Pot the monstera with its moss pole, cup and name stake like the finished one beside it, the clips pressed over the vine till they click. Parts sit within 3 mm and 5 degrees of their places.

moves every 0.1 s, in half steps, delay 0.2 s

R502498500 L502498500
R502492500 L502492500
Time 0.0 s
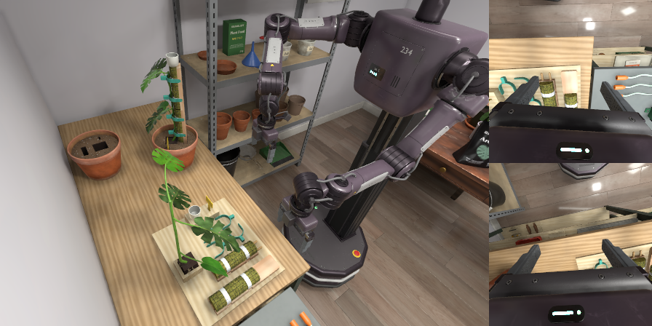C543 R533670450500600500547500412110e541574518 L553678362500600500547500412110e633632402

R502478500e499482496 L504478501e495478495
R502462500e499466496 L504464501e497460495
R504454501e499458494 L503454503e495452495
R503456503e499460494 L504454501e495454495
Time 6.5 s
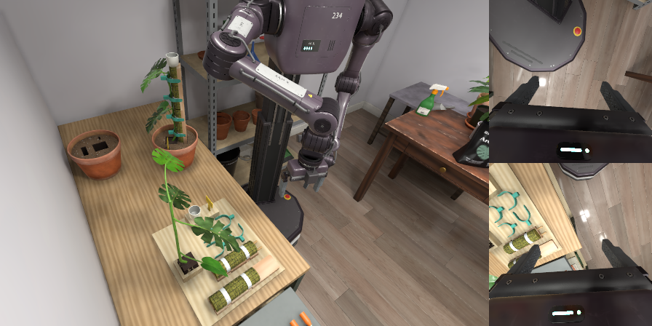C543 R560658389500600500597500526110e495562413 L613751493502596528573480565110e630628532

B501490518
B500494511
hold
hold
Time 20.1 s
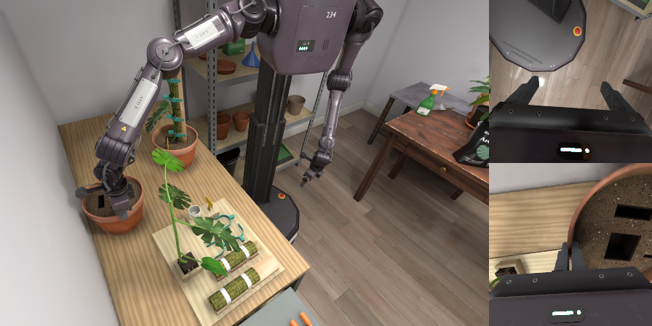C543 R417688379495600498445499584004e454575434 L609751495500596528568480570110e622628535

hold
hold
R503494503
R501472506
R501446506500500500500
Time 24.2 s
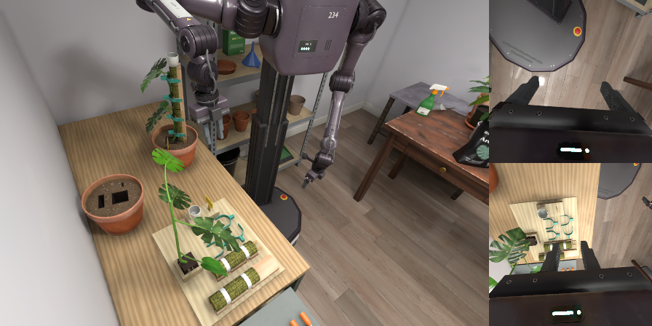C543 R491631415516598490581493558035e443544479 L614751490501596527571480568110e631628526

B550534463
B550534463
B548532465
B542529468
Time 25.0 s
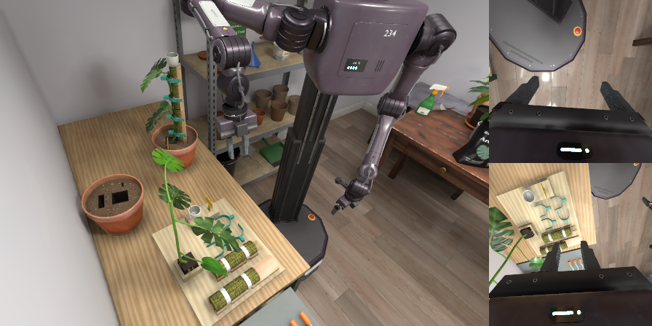C543 R509631399513598488591493542035e472544474 L644751449506596528582480553110e665628485

hold
hold
hold
hold
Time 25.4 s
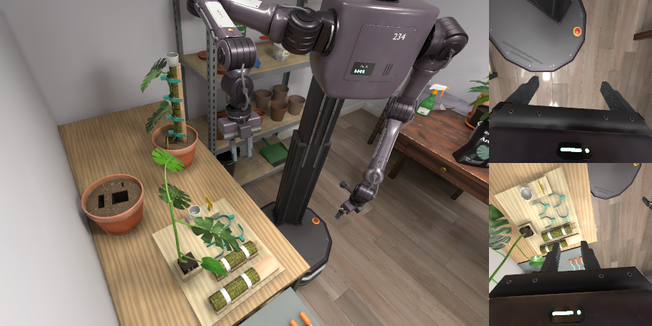C543 R510631397513598487592493540035e475544473 L647751445506596527583480551110e668628480

hold
hold
hold
hold
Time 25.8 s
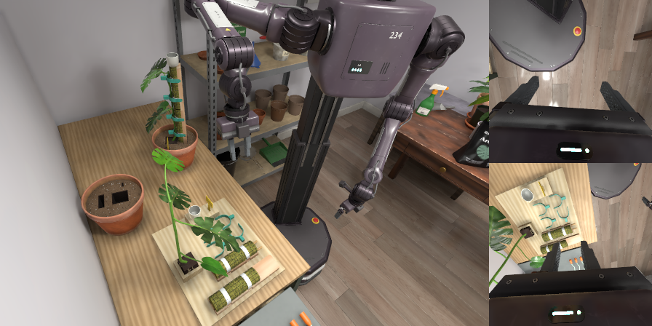C543 R510631397513598487592493540035e475544472 L646751445507596527583480551110e668628480

hold
hold
R505500495
R507502485495496503500
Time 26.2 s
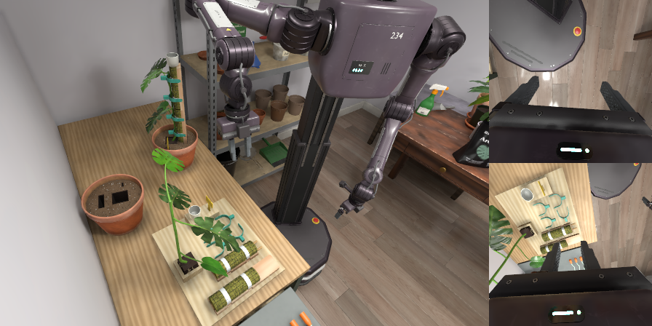C543 R510631398513598487592493540035e475544472 L646751445507596527583480551110e668628480

R508504471491492504500
R515506458489490504500e493498466
R522508445485488505500e491498457
R533512431481488504500e491508445
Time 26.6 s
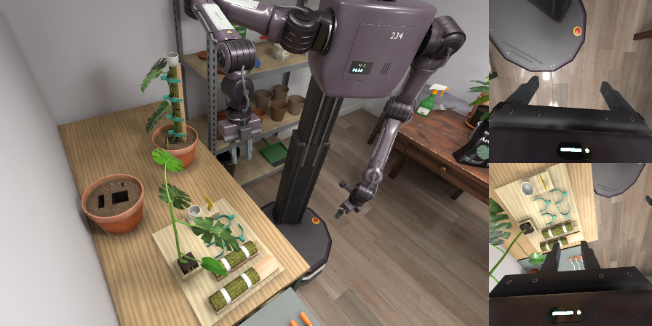C543 R511632394512598484590496543035e474545469 L646751445507596527583480551110e668628480

R545514422477488503500e491516439
R559516415473486500500e493526435
R573514409470488498500e498532432
R586516412471492494500
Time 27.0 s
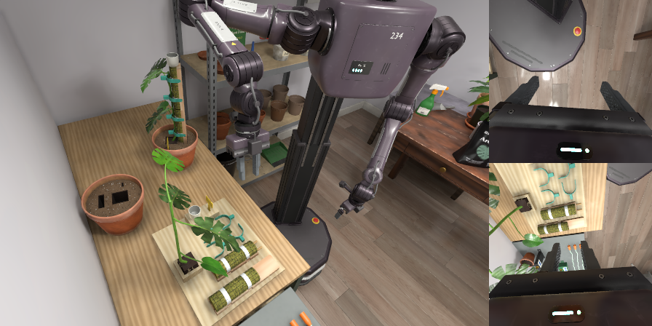C543 R518635379511595472586505551035e472547457 L646751445507596527583480551110e668628480

R596516416470498489500
R599514421468506485500e513568441
R597514429471512482500e517582450
R588516441476520478500e524592462
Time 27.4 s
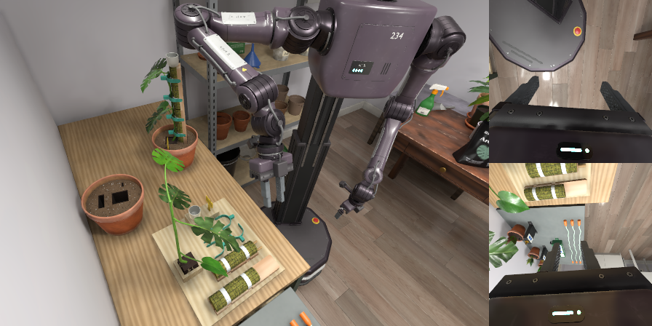C543 R536639358518586453583512554035e473557442 L646751445507596527583480551110e668628480

R574516450480530477500e530598476
R555522463484538478500e537602491
R534530477492546480500e541602507
R514540493500550480500e546598522
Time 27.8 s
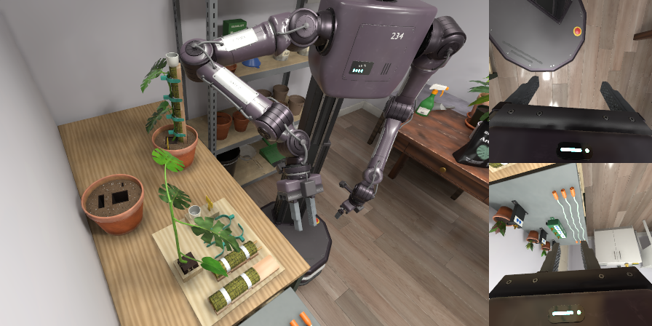C543 R557644343521572434594505535035e480583433 L646751445507596527583480551110e668628480

R496552507506552481500e548592535
R481560522511554486500e548582543
R471566539517554489500e549570547
R466568552521550490500e546558551
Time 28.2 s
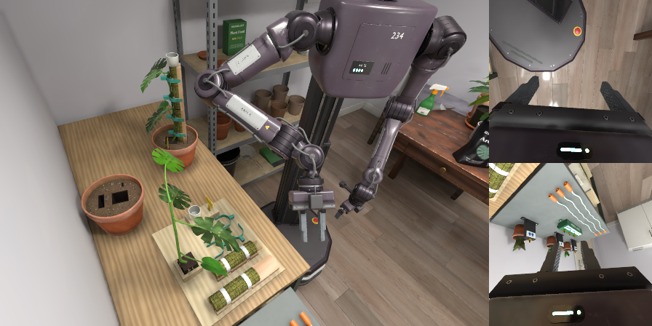C543 R559653341507571430600492502035e488599437 L646751445507596527583480551110e668628480

R467566558522546492500e542548550
R471562561522542494500e539538545
R475552560519536496500e534528540
R480542553517528497500e526520532
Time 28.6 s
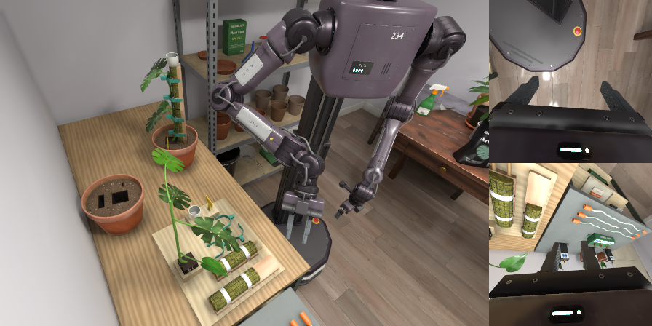C543 R551670353485582445590488458035e500614451 L646751445507596527583480551110e668628480

R487530542513520499500e518512522
R492518527508512500500e511506515
R496506511504504499500e505502505
R499500504e502502500 L500500500
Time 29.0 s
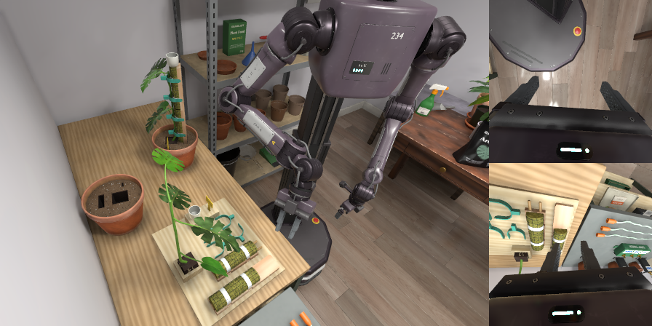C543 R547678364478588459580492440035e505617457 L647751445507596527583480551110e668628480

hold
hold
R508484510503506507534
R513472517508512512500
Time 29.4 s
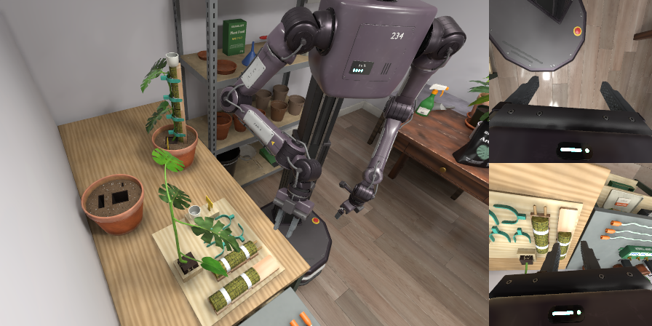C543 R546679364478589460579493440035e505617458 L646751445507596527583480551110e668628480

R507470516514516513500
R500476510520516510500
R489494494527512500500
R476516478529510488500
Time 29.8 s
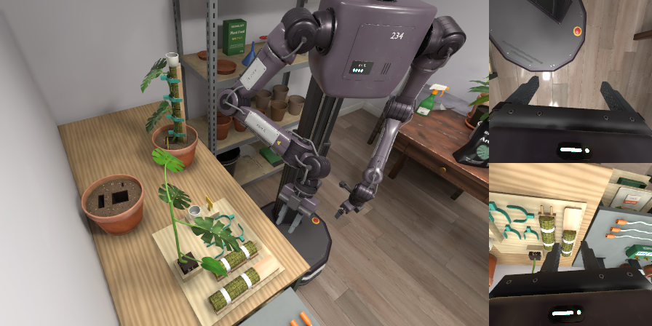C543 R548674367467590470573504432037e506618450 L646751445507596527583480551110e668628480

R467540471527508479500
R463554463522506476500
R460566459518508475500
R461572455514512474500
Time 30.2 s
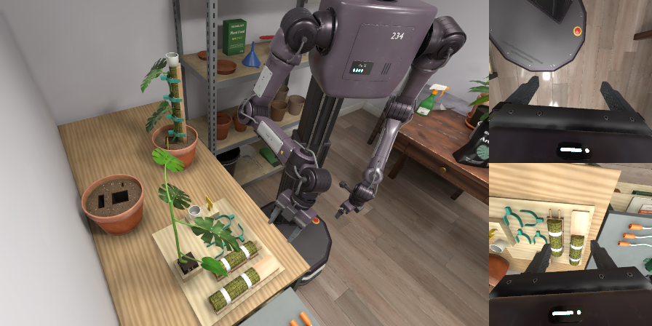C543 R543678362474596490569511429069e524627452 L647751445507596527583480551110e668628480

R466574458507514475500
R472572461503514476500
R478558471500512482500
R484540478498510489500
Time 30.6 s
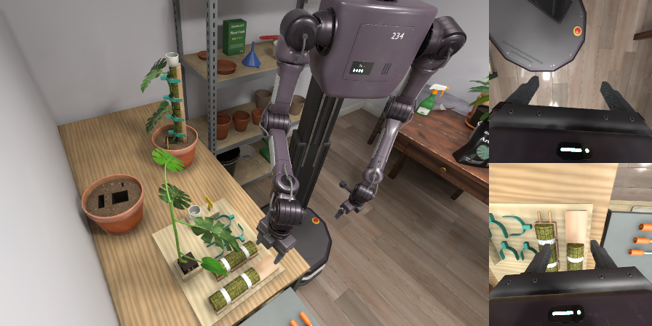C543 R535694353493600503565506425069e542629442 L647751445507596527583480551110e668628480

R490520490497506495500
hold
hold
hold
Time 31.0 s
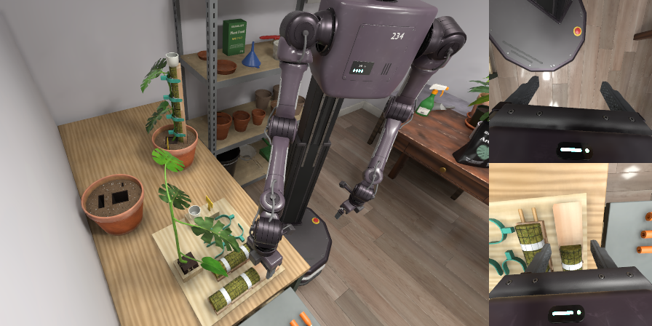C543 R532704348504600503560500420069e545628433 L646751445507596527583480551110e668628480

hold
hold
R498500500
hold
hold
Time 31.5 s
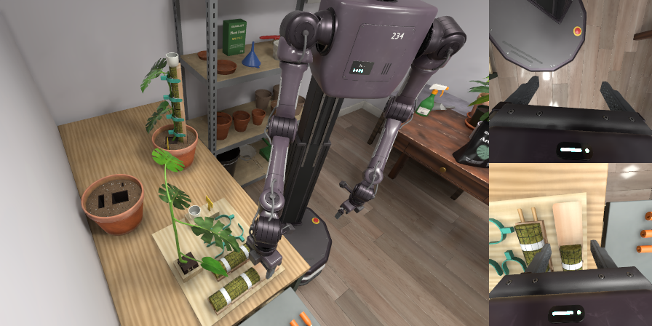C543 R532704348504600503560500420069e545628433 L647751445507596527583480551110e668628480

hold
R492512498505500495500
R483526494508500490500
R482530490509500488500
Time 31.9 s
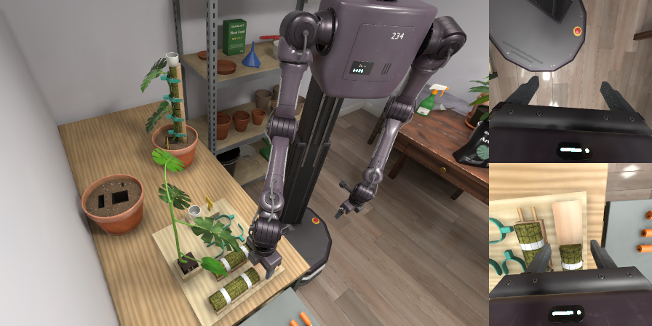C543 R531705348505600505560500420069e545627431 L647751445507596527583480551110e668628480

R486528491509500488500
R485526493509500488500
R485524493509500488500
R487522493506500489500
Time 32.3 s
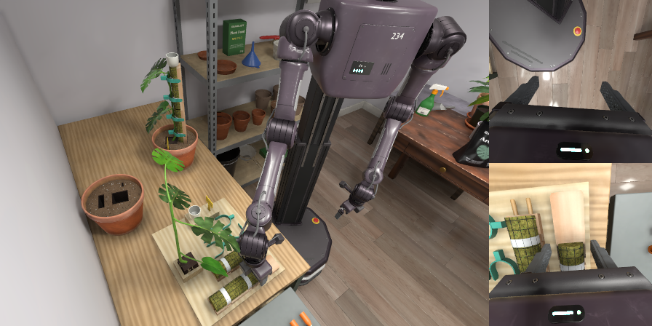C543 R527711345514598511560500420069e543624422 L646751445507596527583480551110e668628480

R489518494506500491500
R494510499505500495500
hold
hold
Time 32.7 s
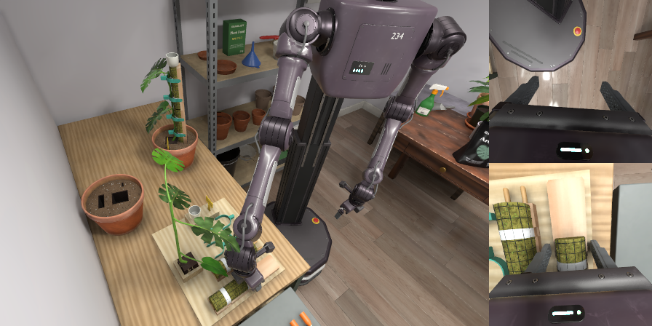C543 R524716343522596516560500420069e535614408 L646751445507596527583480551110e668628480

hold
hold
hold
hold
